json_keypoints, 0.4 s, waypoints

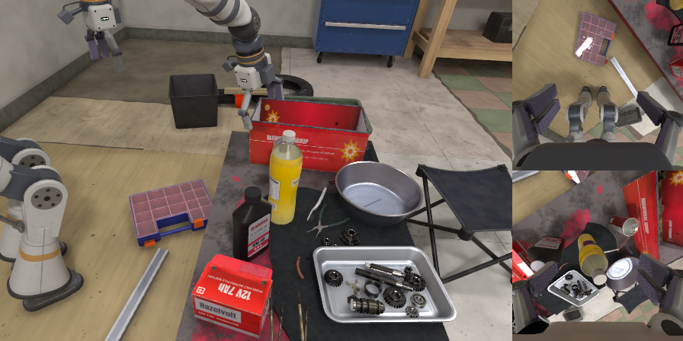R 591 -356 554, 26 -4 -97, 93 27 24, 120. L 343 -30 635, 0 0 -100, 0 -100 0, 120. Camera 71 -919 955, 53 59 -61, 76 -65 3
{"right": {"points": [559.9, -350.8, 670.2, 525.3, -374.8, 537.8, 655.8, -336.4, 570.7]}, "left": {"points": [342.4, -29.6, 755.0, 342.7, -99.7, 635.0, 342.6, 40.3, 634.9]}}

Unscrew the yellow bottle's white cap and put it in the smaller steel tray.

{"right": {"points": [559.5, -393.6, 669.3, 520.2, -409.8, 537.0, 656.0, -400.4, 569.6]}, "left": {"points": [342.6, -29.7, 754.9, 342.8, -99.7, 634.9, 342.7, 40.3, 634.9]}}
